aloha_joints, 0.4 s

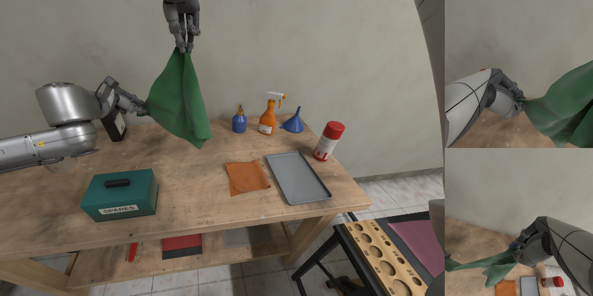R joints 132 35 -100 87 98 -81 95, 682 18 608, 0 -1 -100, 93 -36 0, 0, tips 18 45 133, 25 60 135, 7 59 134, -11 47 61. L joints 64 71 -63 127 29 -60 124, 683 174 434, 39 -56 -73, -90 -41 -16, 0, tips 18 -46 133, 25 -60 135, 7 -57 134, -11 -47 60. Torso joints 750. Base. Head -8 42. Camera 139 -9 734, 73 -10 -67, -14 -99 0
[1.115, 1.231, -1.103, 2.223, 0.508, -1.047, 2.169, 0.00, 0.018, -0.046, 0.133, 0.025, -0.060, 0.135, 0.007, -0.057, 0.134, -0.011, -0.047, 0.060, 2.296, 0.610, -1.751, 1.511, 1.711, -1.416, 1.650, 0.00, 0.018, 0.045, 0.133, 0.025, 0.060, 0.135, 0.007, 0.059, 0.134, -0.011, 0.047, 0.061, 0.750, 0.000, 0.000, 0.000, -0.138, 0.734]

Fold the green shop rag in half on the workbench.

[1.204, 1.308, -1.134, 2.210, 0.690, -0.940, 1.942, 0.00, 0.019, -0.058, 0.128, 0.024, -0.052, 0.132, 0.007, -0.051, 0.131, -0.012, -0.046, 0.060, 2.283, 0.692, -1.728, 1.629, 1.671, -1.337, 1.575, 0.00, 0.018, 0.048, 0.132, 0.025, 0.058, 0.134, 0.007, 0.057, 0.133, -0.011, 0.047, 0.061, 0.751, 0.000, 0.000, 0.000, -0.138, 0.733]
